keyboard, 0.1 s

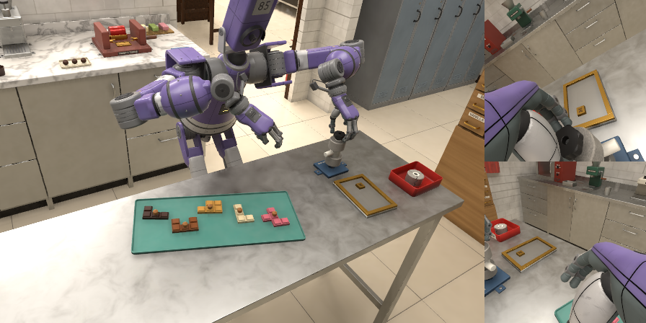R 126 630 1015, 31 88 35, 76 0 -65, 70, tips 15 4 124, 24 89 126, 7 89 125, -10 40 66. L 397 679 1148, 0 100 0, -65 0 76, 45, tips 15 -16 125, 23 -77 125, 6 -77 125, -10 -41 66. Base. Camera 833, 4 58 81, 100 -8 0

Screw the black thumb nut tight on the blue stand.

R> x1 L> r1 q12
